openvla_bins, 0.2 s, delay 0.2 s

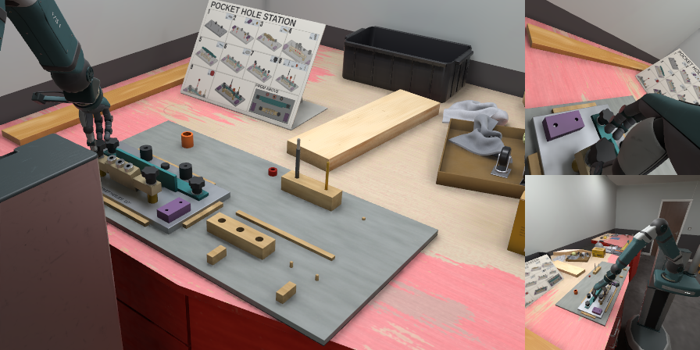R -373 -78 1451, -1 86 50, 14 -50 86, 43, tips 15 17 124, 23 75 126, 6 75 125. Base. Camera 779, 1 -87 -50

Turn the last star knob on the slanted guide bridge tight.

125 123 137 128 125 127 83 128 128 128 128 128 128 128 128 128 128 128 128
